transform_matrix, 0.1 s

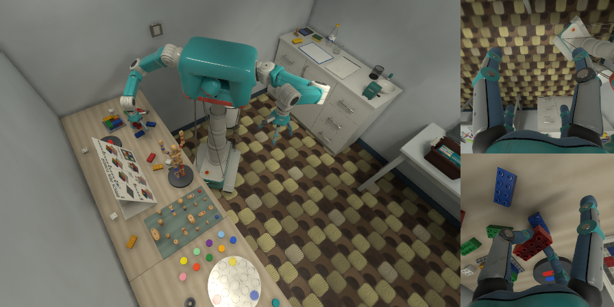R 250 -493 96, 0 2 -100, 95 -32 -1, 25, tips 0 -17 122, 82 0 119, 0 22 122, -83 0 119. L 431 353 517, 0 0 -100, -1 -100 0, 126, tips 0 73 123, 73 0 123, 0 -73 123, -73 0 123. Base. Camera 1119 219 1321, -54 -4 -84, -19 98 7
right matrix: 0.319 0.948 -0.004 0.250 0.948 -0.319 0.015 -0.493 0.013 -0.009 -1.000 0.096; gripper: 0.025; thumb: 0.000 -0.017 0.122; index: 0.082 0.000 0.119; middle: 0.000 0.022 0.122; ring: -0.083 0.000 0.119
left matrix: 1.000 -0.015 -0.002 0.431 -0.015 -1.000 -0.003 0.353 -0.002 0.003 -1.000 0.517; gripper: 0.126; thumb: 0.000 0.073 0.123; index: 0.073 0.000 0.123; middle: 0.000 -0.073 0.123; ring: -0.073 0.000 0.123
base: 0.000 0.000 0.000

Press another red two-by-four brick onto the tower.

right matrix: 0.417 0.909 -0.009 0.232 0.909 -0.417 0.010 -0.555 0.005 -0.012 -1.000 0.099; gripper: 0.010; thumb: 0.000 0.006 0.106; index: 0.080 0.000 0.120; middle: 0.000 -0.013 0.099; ring: -0.080 0.000 0.120
left matrix: 1.000 -0.015 -0.003 0.431 -0.015 -1.000 -0.003 0.352 -0.003 0.003 -1.000 0.517
